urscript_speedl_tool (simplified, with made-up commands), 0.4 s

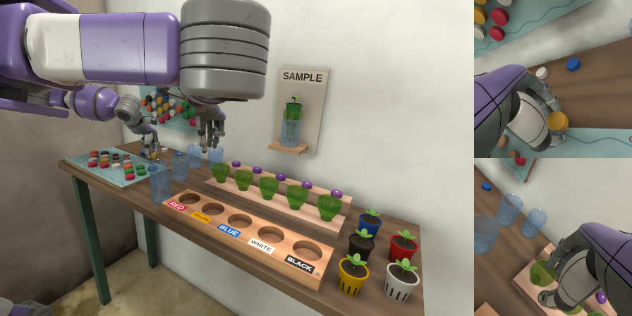R -73 222 663, 0 100 0, 32 0 95, 32, tips 15 23 124, 23 71 126, 6 70 125, -10 40 66. L -321 342 890, 0 100 0, -7 0 -100, 24, tips 15 -27 124, 24 -67 125, 6 -66 125, -10 -41 57. Base. Camera 1189, 1 36 93, 100 -4 0

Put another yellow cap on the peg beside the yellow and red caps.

right: speedl(in_tool([0.000, 0.000, 0.000, 0.00, 0.00, 0.00]), a=5)
right: rq_move(169)
right: set_thumb([0.000, 0.000, 0.000])
right: set_index([0.000, 0.000, 0.000])
right: set_middle([0.000, 0.000, 0.000])
right: set_ring([0.000, 0.000, 0.000])
left: speedl(in_tool([-0.194, 0.062, -0.021, 0.00, 0.00, 0.00]), a=5)
left: rq_move(231)
left: set_thumb([0.002, -0.009, 0.000])
left: set_index([0.000, 0.000, 0.000])
left: set_middle([0.000, 0.003, 0.000])
left: set_ring([0.000, -0.003, -0.003])
set_base([0.000, 0.000, 0.000])
